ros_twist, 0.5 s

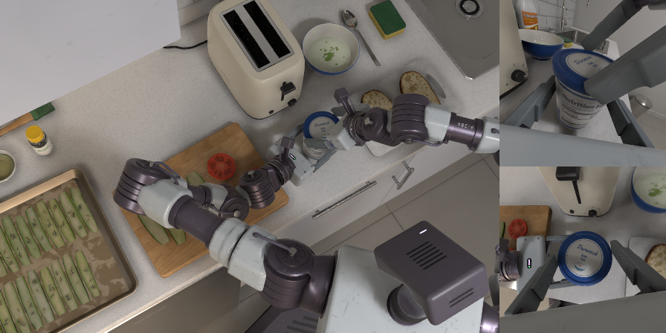R 484 200 122, 24 51 -83, 90 -43 0, 95. L 485 199 65, 83 -51 -23, -52 -85 0, 82. Camera -195 251 1551, 35 6 -93, 25 -97 3

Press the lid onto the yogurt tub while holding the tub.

right_twist: {linear: {x: -0.006, y: -0.003, z: -0.017}, angular: {x: -0.03, y: 0.01, z: 0.00}}
right_gripper: {position: 0.088}
left_twist: {linear: {x: 0.001, y: 0.000, z: 0.000}, angular: {x: 0.00, y: 0.00, z: 0.00}}
left_gripper: {position: 0.076}
